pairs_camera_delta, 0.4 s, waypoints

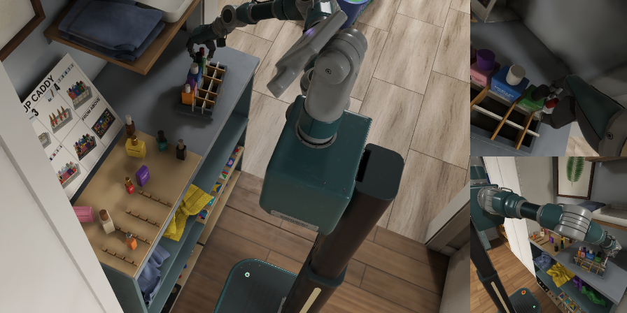R -118 -350 1689, -7 53 84, -97 -24 7, 33, tips 14 21 124, 24 69 126, 6 69 125, -10 43 56, -22 42 51. Base. Camera 1321, 6 -54 -84

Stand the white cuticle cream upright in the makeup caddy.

position x=+0 y=+0 z=-1 rotation rx=+0.0 ry=+0.0 rz=-0.1 grip=+1 thumb thumb_x=+0 thumb_y=-1 thumb_z=+0 index index_x=+0 index_y=+1 index_z=+0 middle middle_x=+0 middle_y=+1 middle_z=+0 ring ring_x=+0 ring_y=-1 ring_z=+0 little little_x=+0 little_y=+0 little_z=+0 | base forward=+0 left=+0 turn_left=+0.0
